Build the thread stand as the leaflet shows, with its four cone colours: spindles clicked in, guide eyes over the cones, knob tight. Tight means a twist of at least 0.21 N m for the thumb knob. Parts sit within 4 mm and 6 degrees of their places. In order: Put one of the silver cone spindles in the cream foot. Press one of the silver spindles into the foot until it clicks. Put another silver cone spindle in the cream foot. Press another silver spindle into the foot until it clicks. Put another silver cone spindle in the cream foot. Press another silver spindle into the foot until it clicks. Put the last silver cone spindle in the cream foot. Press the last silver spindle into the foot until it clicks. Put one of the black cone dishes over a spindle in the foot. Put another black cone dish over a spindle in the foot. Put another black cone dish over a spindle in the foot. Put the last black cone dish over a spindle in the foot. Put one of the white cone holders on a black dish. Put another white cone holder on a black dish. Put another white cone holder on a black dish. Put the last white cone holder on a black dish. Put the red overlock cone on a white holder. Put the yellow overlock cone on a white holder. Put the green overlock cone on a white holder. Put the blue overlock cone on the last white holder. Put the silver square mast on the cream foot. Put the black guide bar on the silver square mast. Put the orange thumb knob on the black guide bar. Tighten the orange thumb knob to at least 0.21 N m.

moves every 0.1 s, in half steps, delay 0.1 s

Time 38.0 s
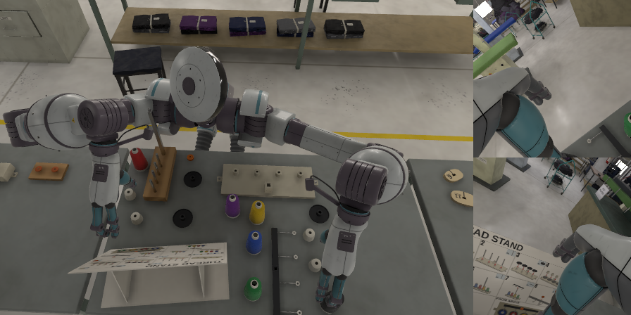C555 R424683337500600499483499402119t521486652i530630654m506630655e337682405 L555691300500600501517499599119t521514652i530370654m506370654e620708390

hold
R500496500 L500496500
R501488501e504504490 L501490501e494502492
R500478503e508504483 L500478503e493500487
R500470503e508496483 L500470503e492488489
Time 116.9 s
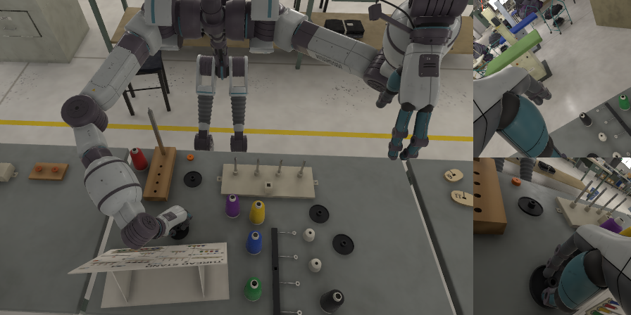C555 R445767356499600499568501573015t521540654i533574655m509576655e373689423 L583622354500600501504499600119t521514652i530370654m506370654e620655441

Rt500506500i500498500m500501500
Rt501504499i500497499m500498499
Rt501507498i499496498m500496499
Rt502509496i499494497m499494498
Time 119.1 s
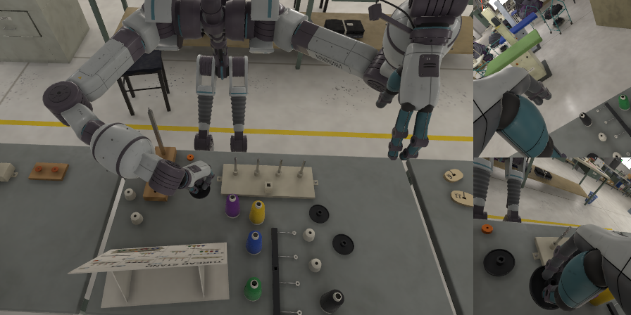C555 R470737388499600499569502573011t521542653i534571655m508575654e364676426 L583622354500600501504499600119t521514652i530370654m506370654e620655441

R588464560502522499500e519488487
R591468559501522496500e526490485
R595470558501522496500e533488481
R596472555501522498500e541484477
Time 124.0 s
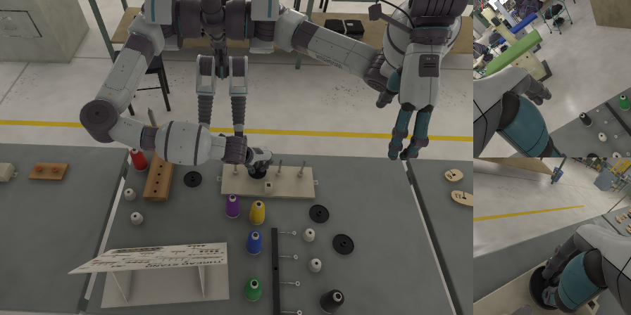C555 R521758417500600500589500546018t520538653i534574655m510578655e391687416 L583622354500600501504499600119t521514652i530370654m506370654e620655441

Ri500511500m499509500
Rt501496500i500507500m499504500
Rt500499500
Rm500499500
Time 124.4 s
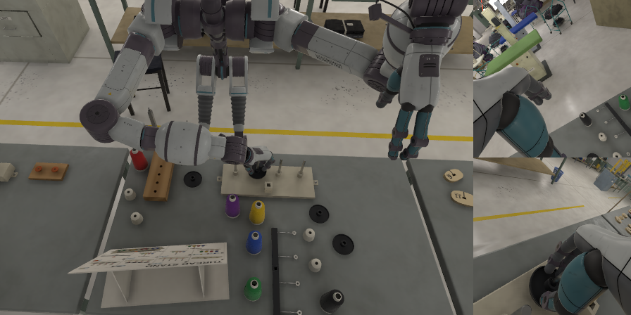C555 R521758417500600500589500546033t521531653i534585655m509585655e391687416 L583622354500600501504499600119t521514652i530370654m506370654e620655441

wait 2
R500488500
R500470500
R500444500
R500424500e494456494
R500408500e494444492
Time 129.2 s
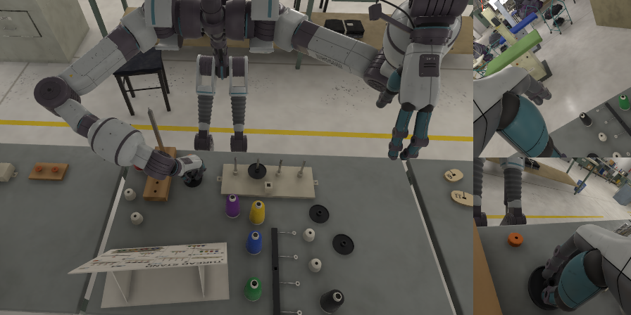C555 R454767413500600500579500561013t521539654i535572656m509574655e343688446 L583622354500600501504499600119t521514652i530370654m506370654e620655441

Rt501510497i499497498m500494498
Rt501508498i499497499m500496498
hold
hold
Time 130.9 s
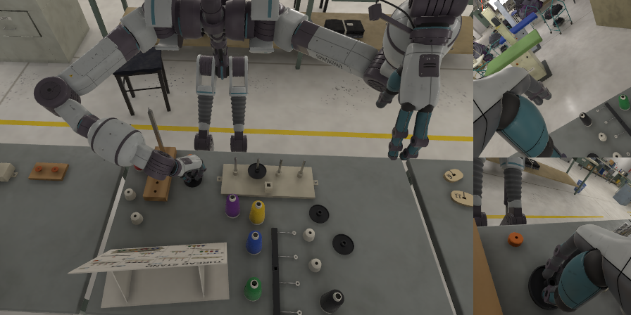C555 R454767412500600500579500561011t522541653i534572655m509573655e343688446 L583622354500600501504499600119t521514652i530370654m506370654e620655441

Rt500509497m500495498
hold
R502488501
R504464501
R520440502
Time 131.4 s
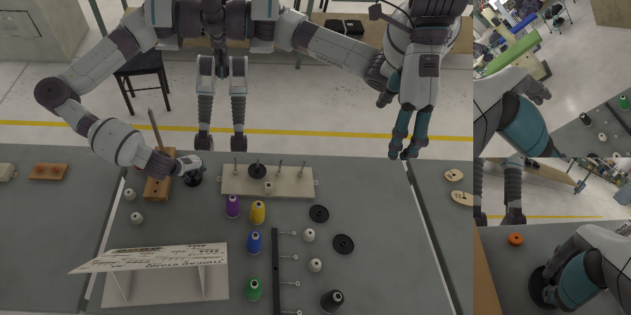C555 R454765413500600500579500561011t522541653i534572655m509573655e342687446 L583622354500600501504499600119t521514652i530370654m506370654e620655441

R545424503e519470472
R565416507e531464459
R570412509e536464457
R570410511e540466458
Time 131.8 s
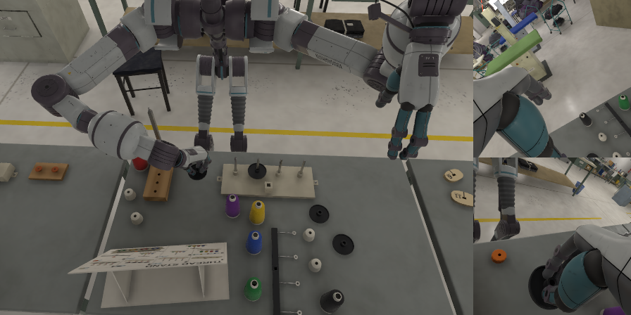C555 R464750414500600500579500561011t522541653i534572655m509573655e348681439 L583622354500600501504499600119t521514652i530370654m506370654e620655441

R570406511e542464458
R570410511e546462458
R576416513e553464456
R584442511e562474454
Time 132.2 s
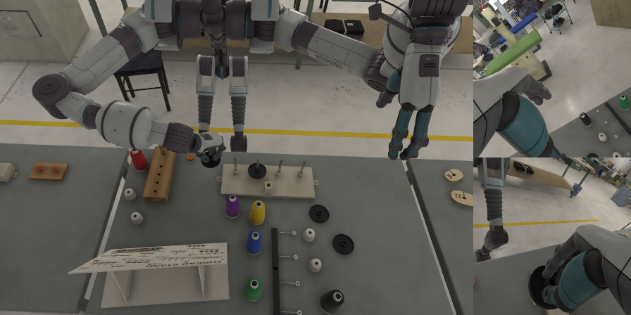C555 R479731416499600500579500561011t522541653i534572655m509573655e357673430 L583622354500600501504499600119t521514652i530370654m506370654e620655441

R593484510e573494453
R584522507e571514461
R560542504e549522475
R531538501
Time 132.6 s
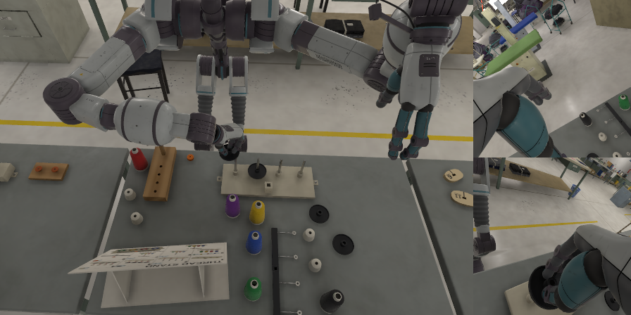C555 R496728417499600500579500561011t522541653i534572655m509573655e371673421 L583622354500600501504499600119t521514652i530370654m506370654e620655441

R511520499499500498500
hold
hold
hold
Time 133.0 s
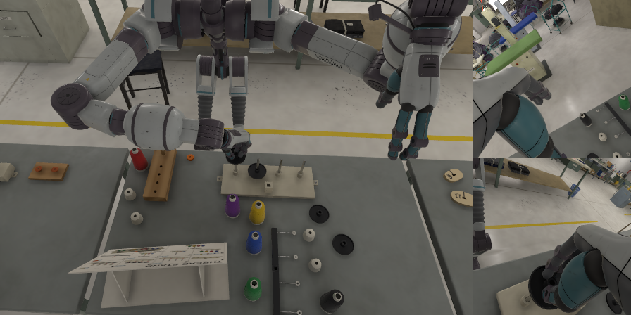C555 R499732417500600500579500561011t522541653i534572655m509573655e372675421 L583622354500600501504499600119t521514652i530370654m506370654e620655441

R500504500
R500508500
R498510501t499509497i499495498
R498510499
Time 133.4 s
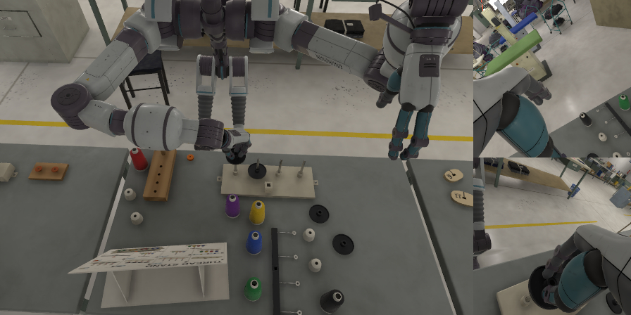C555 R499733417500600500579500561011t522541653i534572655m509573655e372676421 L583622354500600501504499600119t521514652i530370654m506370654e620655441

R500512500
R500512500
R500512500
R500510500
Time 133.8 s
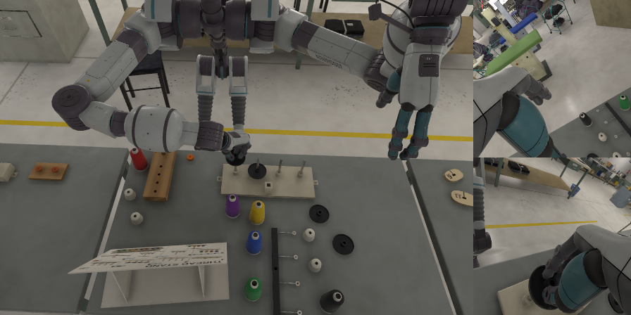C555 R499735418500600500579500561011t521541653i534572654m509573655e372677421 L583622354500600501504499600119t521514652i530370654m506370654e620655441

R500508500
hold
hold
hold
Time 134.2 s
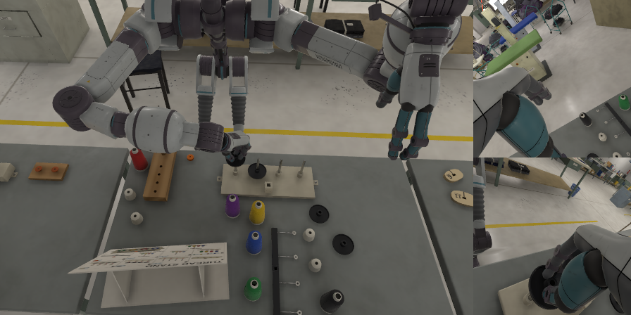C555 R499737418500600500579500561011t521541653i534572654m509573655e372678421 L583622354500600501504499600119t521514652i530370654m506370654e620655441

R500516500
R500532500
R500552500e503522503
R501564498e503526503
R501572498e503534505
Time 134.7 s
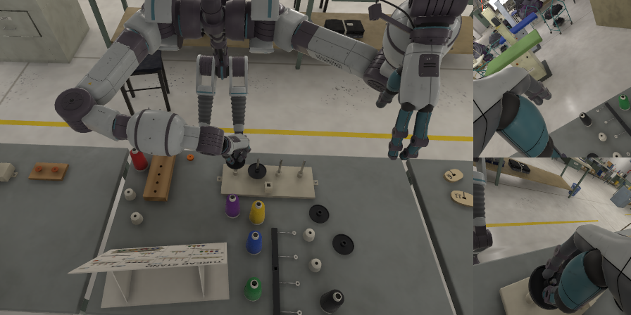C555 R499744418500600500579500561011t521541653i534572654m509573655e373682422 L583622354500600501504499600119t521514652i530370654m506370654e620655441

R500570500e505536506
R500548500
R500528500
R501510498
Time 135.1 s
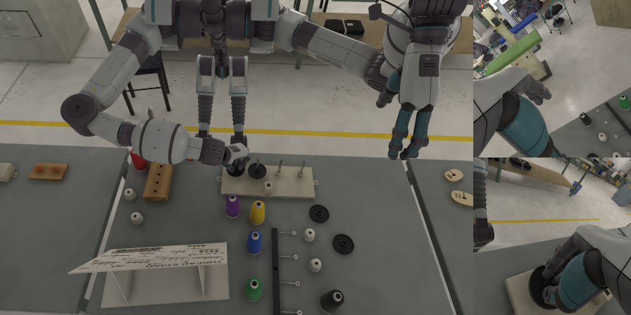C555 R499757418500600500579500561011t521541653i534572654m509573655e374688423 L583622354500600501504499600119t521514652i530370654m506370654e620655441

hold
hold
hold
Rt500507499i499497499m500497499
R500502500t500502500i500499500m500499500
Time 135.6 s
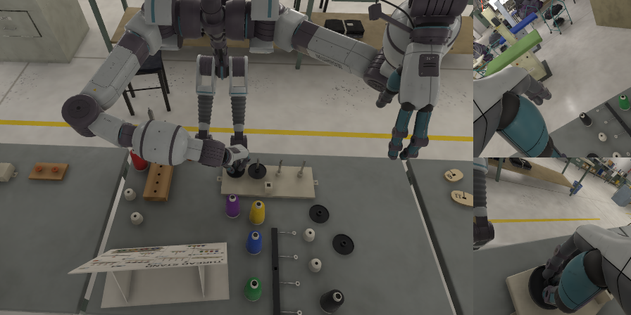C555 R499757418500600500579500561011t521541653i534572654m509573655e374688423 L583622354500600501504499600119t521514652i530370654m506370654e620655441

Rt500499500i500501500m500501500
hold
Ri500501500m500501500
Rt500499500i500501500m500501500
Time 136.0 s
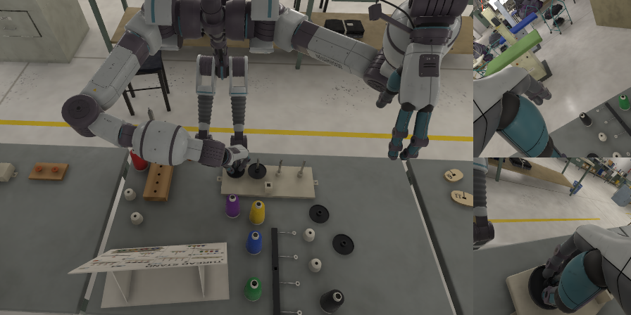C555 R499758418500600500579500561014t521540653i534574654m509574655e374688423 L583622354500600501504499600119t521514652i530370654m506370654e620655441

Rt500497500i500503500m500503500
Rt500492500i500509500m500509500
Rt500492500i500510500m500510500
Rt500495500m500507500
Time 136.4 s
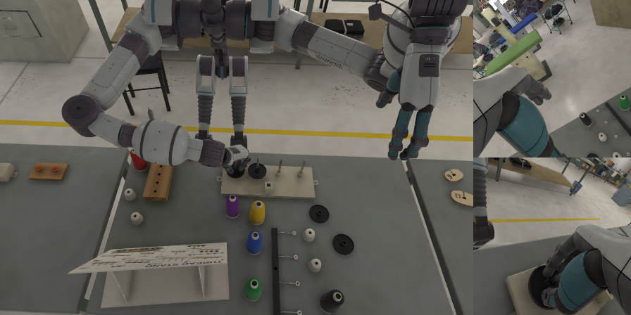C555 R499758418500600500579500561025t521535653i534580655m509580655e374688423 L583622354500600501504499600119t521514652i530370654m506370654e620655441

Rm500502500
hold
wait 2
Le495504494
Le484516483
